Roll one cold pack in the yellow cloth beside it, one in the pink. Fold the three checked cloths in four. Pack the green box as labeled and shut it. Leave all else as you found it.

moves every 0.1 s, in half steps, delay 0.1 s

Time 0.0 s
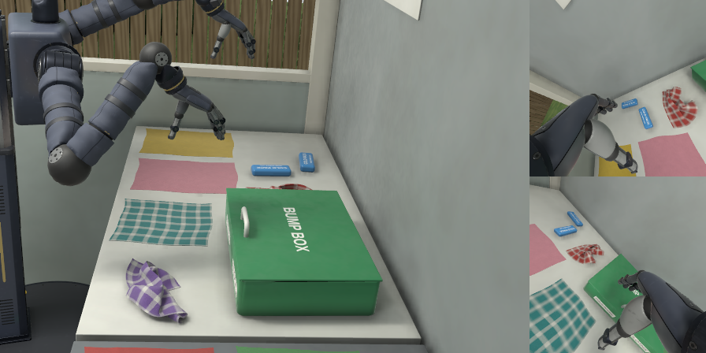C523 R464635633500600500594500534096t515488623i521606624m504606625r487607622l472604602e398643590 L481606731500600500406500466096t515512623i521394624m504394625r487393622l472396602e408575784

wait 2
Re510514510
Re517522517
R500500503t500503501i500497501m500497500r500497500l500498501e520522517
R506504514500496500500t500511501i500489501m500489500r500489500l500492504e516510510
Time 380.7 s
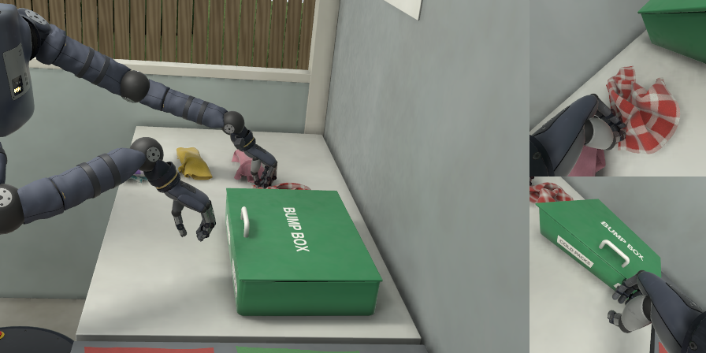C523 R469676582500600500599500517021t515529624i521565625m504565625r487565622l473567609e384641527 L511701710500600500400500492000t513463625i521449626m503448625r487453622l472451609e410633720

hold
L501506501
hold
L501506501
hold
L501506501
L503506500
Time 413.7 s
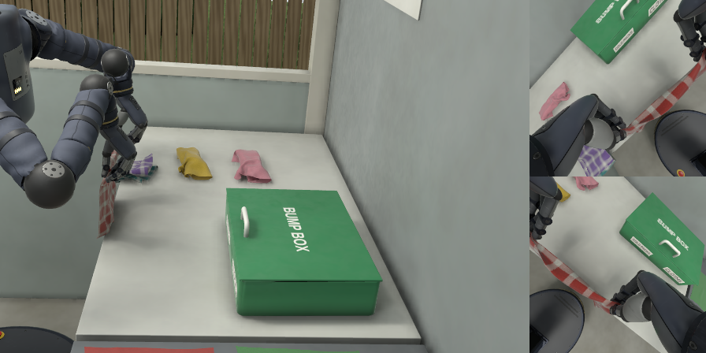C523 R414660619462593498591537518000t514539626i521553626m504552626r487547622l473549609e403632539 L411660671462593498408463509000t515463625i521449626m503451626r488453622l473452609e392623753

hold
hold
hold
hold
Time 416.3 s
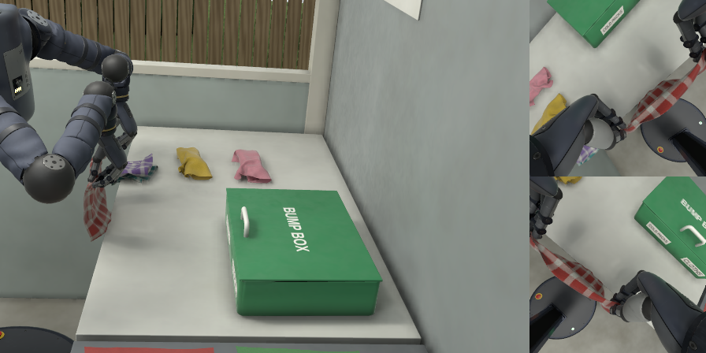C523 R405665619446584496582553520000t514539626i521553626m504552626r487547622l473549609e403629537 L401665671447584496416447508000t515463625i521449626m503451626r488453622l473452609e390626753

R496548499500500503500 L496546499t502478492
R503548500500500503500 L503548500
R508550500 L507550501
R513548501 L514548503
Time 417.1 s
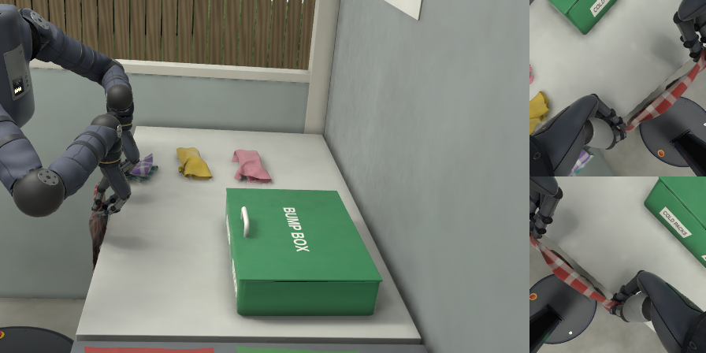C523 R408685619446584495582554521000t514539626i521553626m504552626r487547622l473549609e398636536 L404685671446584495416446507000t515463625i522449626m503451626r488453622l473452609e385633753

R550530504500500489500e499512513 L552530504501500490500
R552526504501500487500 L552526504501500487500
R557520503503500483500 L554522506501500482500
R558518504503500480500 L557518506501500482500
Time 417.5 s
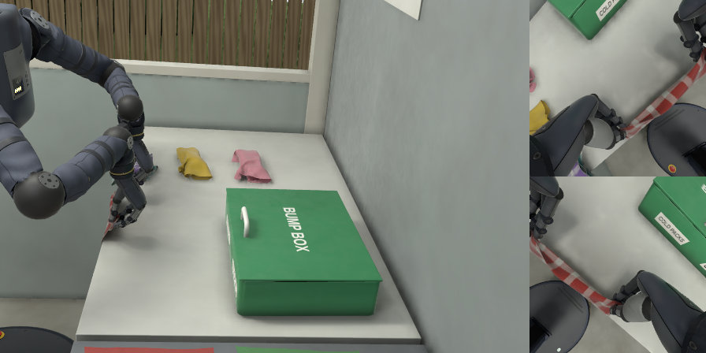C523 R419691620452588496585548521000t514539626i521553626m504552626r487547622l473549609e398638539 L415691672452588496412452507000t515463625i522449626m503451626r488453622l473452609e386634751

R559518506501500479500 L559516506501500482500
R559516506500500480500 L561514504501500479500
R558512504501500482500 L558514504501500479500
R555510504501500482500 L554512506501498482500
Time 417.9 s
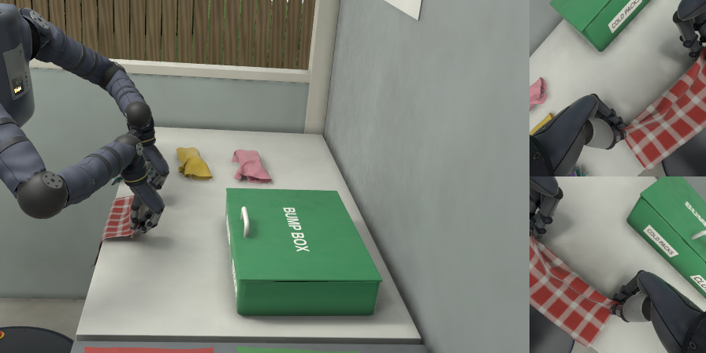C523 R432695621465593497591535522000t514539626i521553626m504552626r487547622l473549609e399639541 L428695673465593497407465507000t515463625i522449626m503451626r488453622l473452609e387635749

R551510503503502480500 L552510504501500482500
R548510503503500480500 L550508504500500480500
R548508503503500480500e506500506 L547508504501500479500
R547508504500500480500 L547508504503500480500e506502494
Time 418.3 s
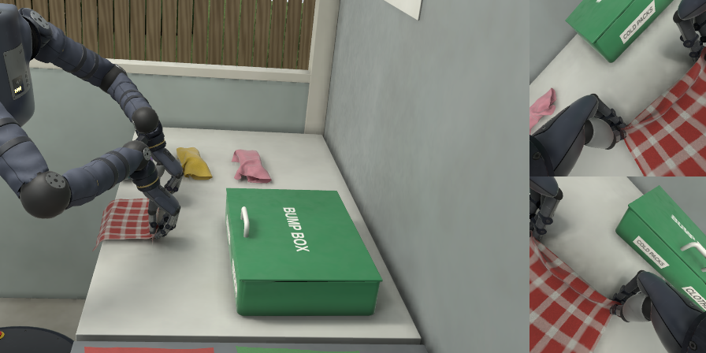C523 R444698622477597498595522522000t514539626i521553626m504552626r487547622l473549609e400640543 L440698674478597498403478506000t515463625i522449626m503451626r488453622l473452609e388636748

R544506504501500482500 L547508504501500482500e507502493
R541506504501500482500 L542504503501500482500e503504494
R538504501503502483500 L534504503501500484500e500506494
R527502501501500487500 L525502503501500487500e501504496
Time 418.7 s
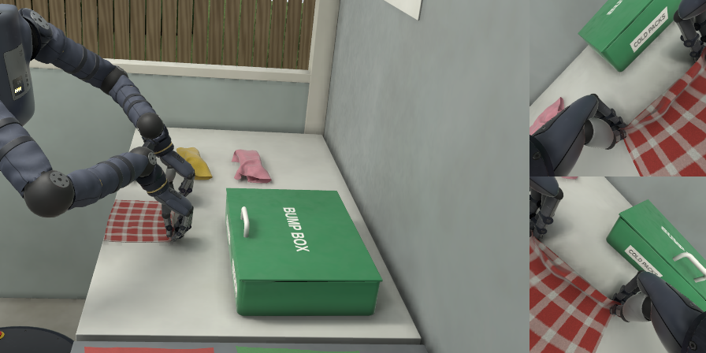C523 R454699623491600499597509523000t514539626i521553626m504552626r487547622l473549609e401640544 L450699675491600499401491506000t515463625i522449626m503451626r488453622l473452609e389637746

R518502501501500490500 L518502501500500492500
L510500501500500494500
hold
hold
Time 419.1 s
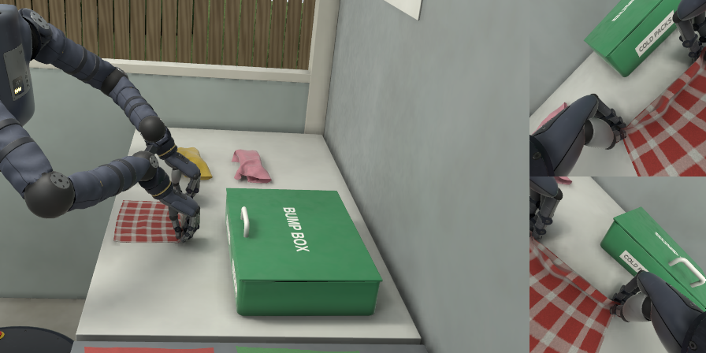C523 R459700623498600500597502522000t514539626i521553626m504552626r487547622l473549609e401641545 L455700675498600500400498506000t515463625i522449626m503451626r488453622l473452609e390638745

hold
R500502500499500499500 L500504500
R500506500 L500506500500498497500
R500508500 L500508500
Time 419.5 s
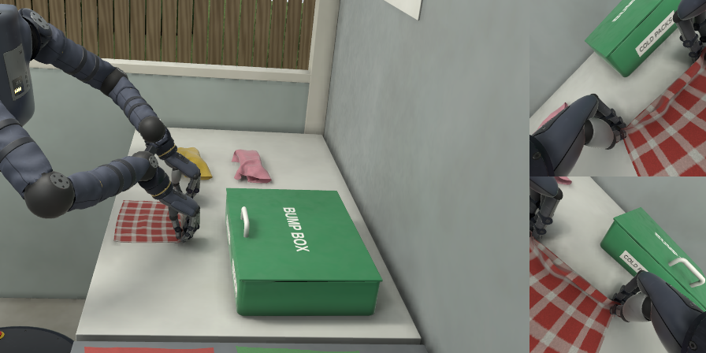C523 R459700623499600500597502522000t514539626i521553626m504552626r487547622l473549609e401641545 L455700675498600500400498506000t515463625i522449626m503451626r488453622l473452609e389638746

R500506500501500499500 L500506500
R499506499 L500506500
R500508497 L500508500
hold
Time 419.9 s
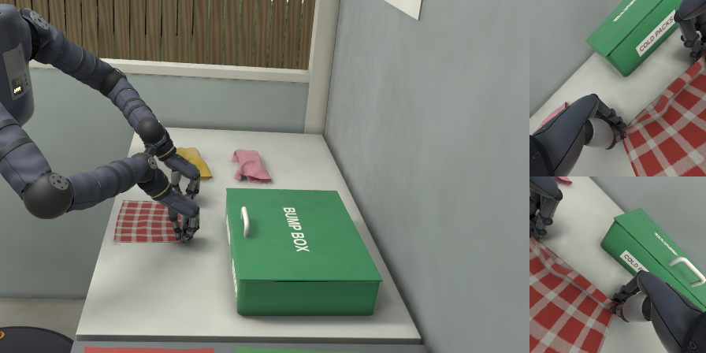C523 R459701623500600500597500522000t514539626i521553626m504552626r487547622l473549609e400641545 L455701675500600500400500505000t515463625i522449626m503451626r488453622l473452609e389639745

hold
R503508500 L501508501t502479492i498512495l499499500
R506508500t502512496i500497499m500502499r499509501l497509502 L504508501t501490496i499502499m501496500r499491501l497491502
R506508500t501488500i501520502m499520500r498524502l496521503 L506508500t500512500i500479502m500479501r498475502l497475503
R507506499t501471499i500529500m500533500r499536500l499534501 L507508501t500528500i500471500m501469500r498468500l500468501
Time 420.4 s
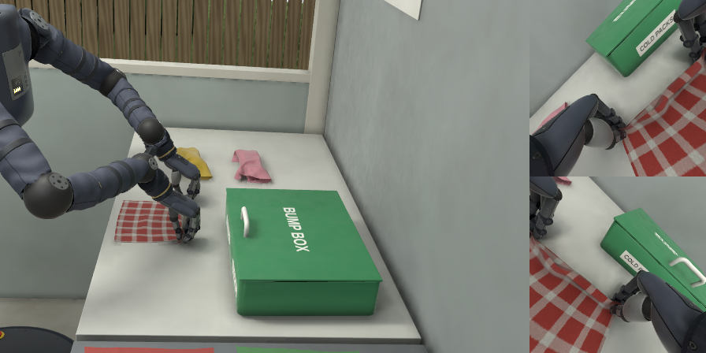C523 R460701623499600500597500522000t514540625i521554627m504555627r487551622l471553610e400641545 L455701675500600500400500505000t515462625i521447626m504448626r487449623l471447610e389639745

R508504500t501465499i499528499m500528499r501526499l502527499 L508504500t500532500i500469499m500468499r500470499l501474499
R506504500t501467497i499519497r502513498l502517498 L507504501t500530498i500475497m500480498r502483498l501485498
R504504501t500478496i500509498r502507499l502508498 L506504500t500521497i500488498m500492499r502492499l502491498
R506502500t499486496 L506502500t500514498i500498500
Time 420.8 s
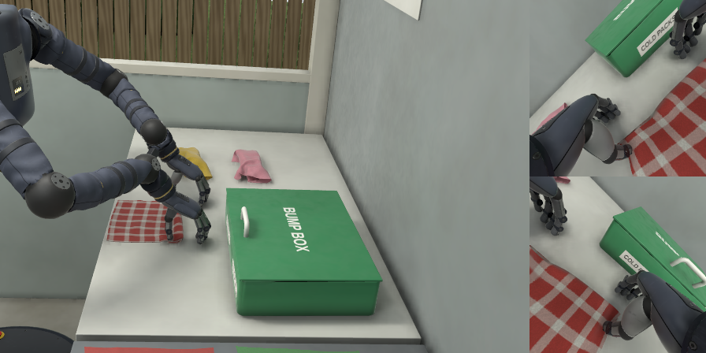C523 R461702624499600500598501522067t516503623i521585625m504585625r487582622l472586610e401641546 L457702675499600500400499505068t516496623i521412625m504414625r487415622l471415610e390639744

R507500501t500496499i500501500 L506502500
R508500500t500507502 L506500500t500497501
R507500501t500510503 L506500500t499491502i500502500
R506500500t499509502 L507502501t499490502
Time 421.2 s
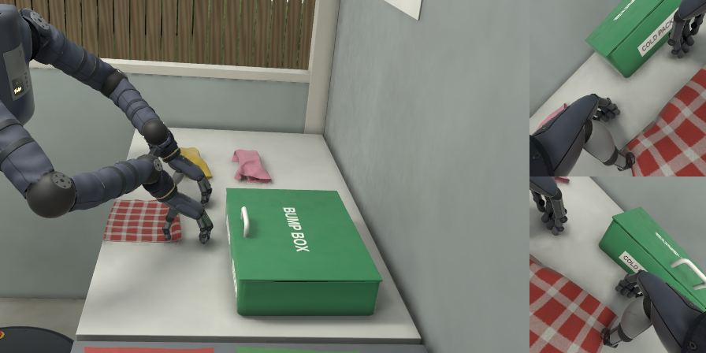C523 R462702624499600500597501522069t516501623i521586625m504585625r488586622l473588609e401641547 L458702675499600500400499505071t515501623i521414626m504415625r488414622l473412609e390639744

R506500500m500501500 L507502501t500492501
R506502500t499504500 L507502501t500494500
R507502501 L506502500t500494500
R507502501 L506502500
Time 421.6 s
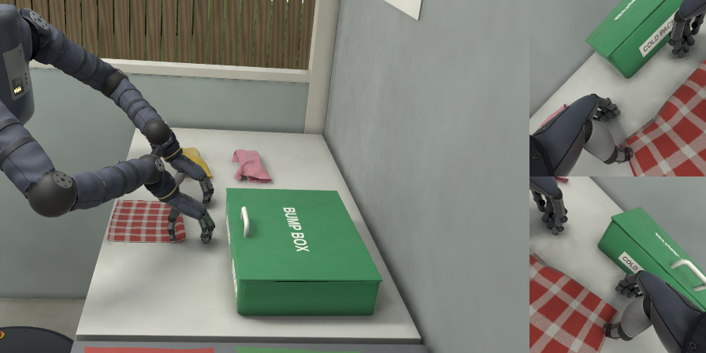C523 R463702624499600500597501522064t515507624i521586625m504586625r488586622l473588609e402641547 L459702675499600500400499505063t515493624i521415625m504415625r488414622l473412609e391639744

R507502501 L507502501
R506500500 L507502501
R506500500t501502501 L507502501
R507502501 L506502500t501498500
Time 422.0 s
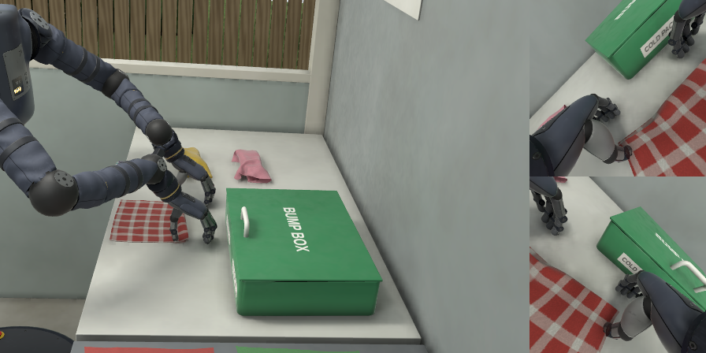C523 R465701624499600500598501522063t515509624i521586625m504586625r488586622l473588609e402641548 L460702676499600500400499505061t515491624i521415625m504415625r488414622l473412609e391638743

R507502501 L506502500
R506502500t501501500 L507502501
hold
L503502500t500499500
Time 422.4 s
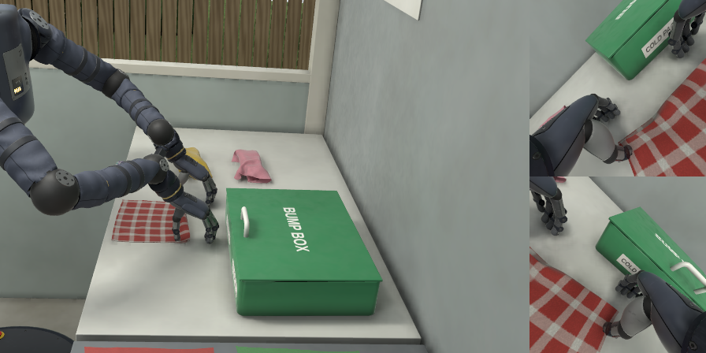C523 R466701624499600500597501522063t515508625i521586625m504586625r488586622l473588609e403641548 L461701676499600500400499505061t515491624i521415625m504415625r488414622l473412609e392638743

Rt500501500
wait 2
R501496499t500504500i500495500m500495500r500495500l500496500 L500496500t500498500r500506500l500506500
R501490499 L500490500t500494500i500503500m500502500
R501482501t500504500m500495500l500496500 L501482499t500497500m500503500r500502500l500502500
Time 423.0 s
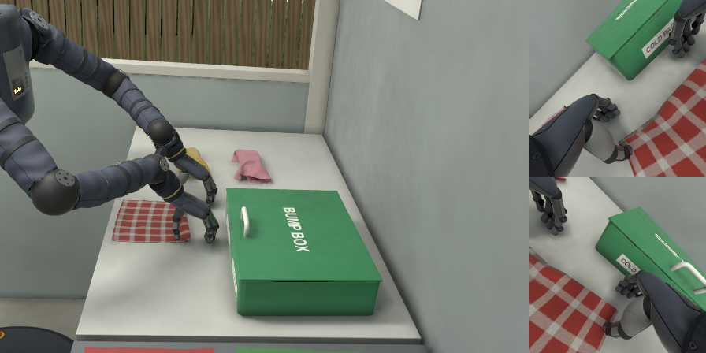C523 R466701624499600500597501522059t515510625i521583625m504584625r488584622l473585610e403641548 L462701676499600500400499505060t515490624i521415625m504415625r488417622l473416610e392638743

R499476501m500499500r500495500l500495500 L500478500t500497500i500502500m500501500r500502500l500502500
R500476500t500507499i500496500m500498500r500495500l500495500 L499476501t500493500i500504500m500503500r500503500l500503500
R497478500t499500500i500499500m500499500r500497500l500497500 L496478501t500499500i500501500m500501500
R483482497t499500500r500503500l500503500 L483482500t500495500i500503500m500502500r500503500l500503500
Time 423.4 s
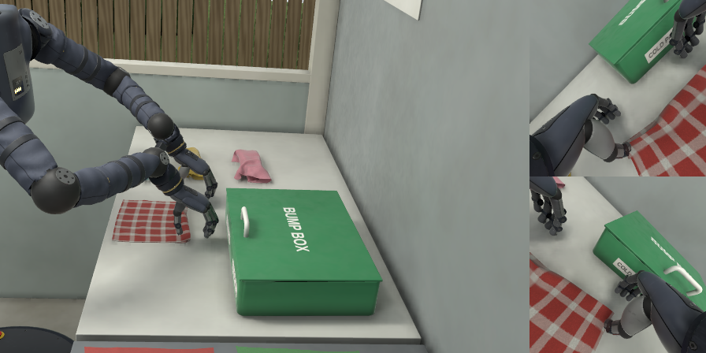C523 R466696624499600500597501522050t515515624i521579625m504581625r488577622l473579609e403639547 L462696676499600500400499505051t515484624i521419625m504417625r488421622l473419609e392637744

R465486493e491494480 L466486500t500503500i501500500m500502500r500498500l500497500e490490516
R449490492500502500500t500499500e486498475 L449488500t500503500i501500500
R445492493 L442492499i500499500
R449500494 L446500497
